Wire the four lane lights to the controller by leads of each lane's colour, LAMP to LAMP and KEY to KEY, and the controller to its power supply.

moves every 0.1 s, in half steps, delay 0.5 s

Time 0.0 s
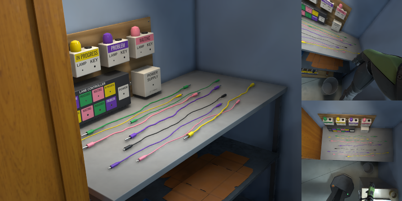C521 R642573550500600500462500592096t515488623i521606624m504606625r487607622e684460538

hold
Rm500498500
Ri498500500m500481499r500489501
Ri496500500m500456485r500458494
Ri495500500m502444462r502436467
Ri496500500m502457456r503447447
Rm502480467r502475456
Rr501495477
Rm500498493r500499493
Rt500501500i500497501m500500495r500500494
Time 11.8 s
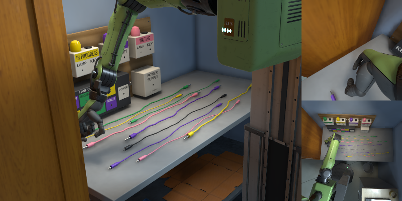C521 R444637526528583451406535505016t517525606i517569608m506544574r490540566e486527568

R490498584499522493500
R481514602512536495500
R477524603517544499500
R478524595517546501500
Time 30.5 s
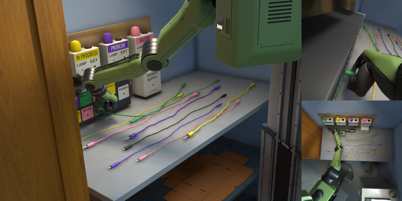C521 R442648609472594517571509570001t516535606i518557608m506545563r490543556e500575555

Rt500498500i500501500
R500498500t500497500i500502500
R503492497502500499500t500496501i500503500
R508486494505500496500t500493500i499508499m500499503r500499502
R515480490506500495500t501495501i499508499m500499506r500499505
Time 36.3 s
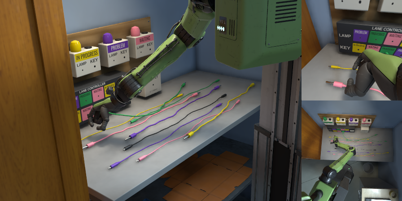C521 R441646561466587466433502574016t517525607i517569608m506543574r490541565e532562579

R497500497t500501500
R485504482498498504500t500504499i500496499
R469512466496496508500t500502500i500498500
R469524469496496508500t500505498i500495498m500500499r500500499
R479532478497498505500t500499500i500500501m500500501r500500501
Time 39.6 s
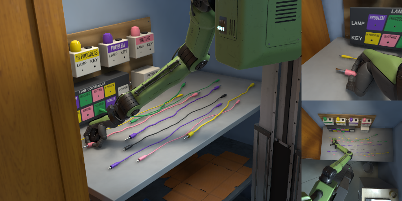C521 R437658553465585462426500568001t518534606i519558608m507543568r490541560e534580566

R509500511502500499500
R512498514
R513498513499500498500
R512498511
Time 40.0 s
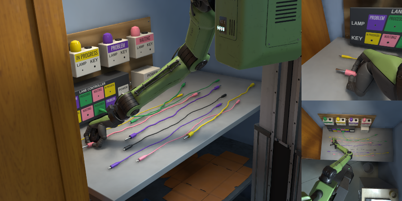C521 R437658553465585462426500568001t517534606i518558608m507543564r490542557e534580566

R510498512
R510498512
R512500511
R512498511499500498500
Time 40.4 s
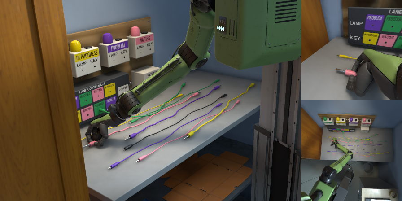C521 R438658555466586462426500568002t517534606i518558608m507544563r490543556e535578567

R510496512
R508488509
R505478506502498499500
R503458503
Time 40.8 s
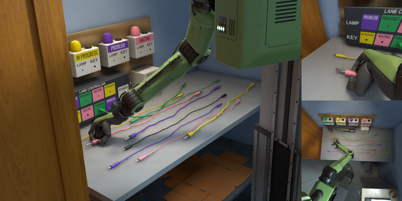C521 R441658557466586461426501567002t517534606i518558608m507544563r490543556e536576569

R503444503500504497500
R506440508499518493500
R516444513501532492500
R521450516500542494500t501509496i502490495m500501500
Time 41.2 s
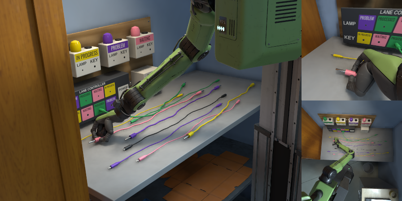C521 R443657560467586461426502568002t517534606i518558608m507544563r490543556e536573572

R527454519502546499500t501511495i502489494
R527460519504546502500t502512494i503487493
R524464519507542505500t502514493i503486492
R520470517505534506500t502516492i503485491
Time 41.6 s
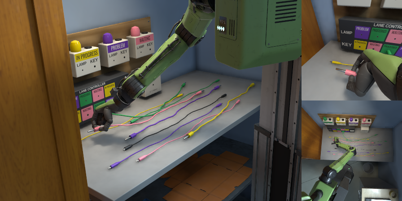C521 R443647561468587463430504571002t517534606i518558608m507544563r490543556e533561580

R516476513505526506500t502516491i503484490
R508486506503514503500t502515492i503486491r500501500
R501496502501506502500t502510495i502490494r500501499
R500500500t501507497i500492496
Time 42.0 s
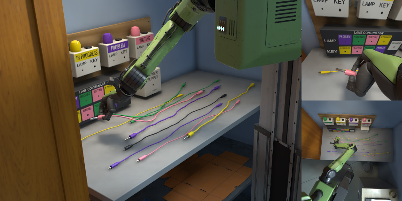C521 R448636566458588478459503591002t517534606i518558608m507545563r490543556e528549585

hold
hold
Rt502507497r500500501
hold
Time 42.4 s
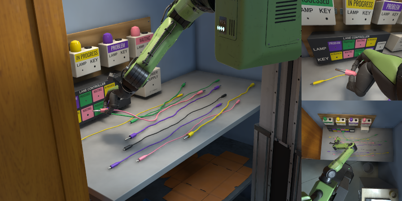C521 R451631569452587487474500597002t517534606i519558608m507545563r490543556e527546586

R498500501500502500500
R496504511503514503500
R491508521504528505500
R488516526502540506500
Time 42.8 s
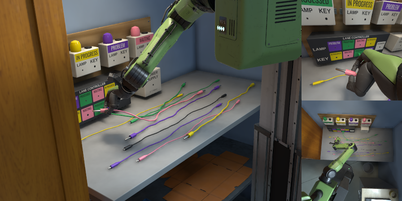C521 R451632569452587488474500597002t517534606i518558608m507545563r490544555e527547585

R488520526501548504500
R488526526498554501500
R485528526499556498500
R485530528497558497500
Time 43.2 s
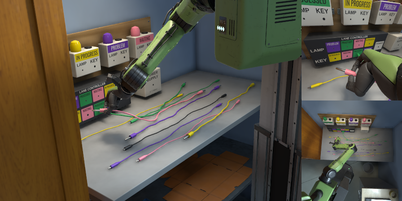C521 R450632570450586492481498598002t518534606i518558608m507545563r490544556e528550585

R483530530499560496500t500509496i502490495
R485530528498554491500t500511494i502489493
R485528526497548490500t501513493i503487492
R487522522495538488500t501511494i502488493
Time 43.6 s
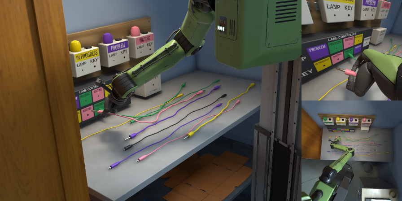C521 R447637577449585510517498599003t518534606i518558608m507545563r490544556e531568575

R490518516497530487500t502512494i503487492
R495514512495522488500t502511495i503488493
R498508507497516490500t501507498i502492496r500500499
R500504503498508494500
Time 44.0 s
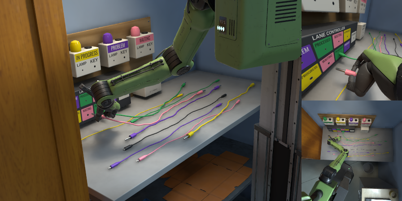C521 R444644583461588527554498584002t518534606i518558608m507545563r490544556e520581561

Rt501507497i497492495
hold
hold
hold
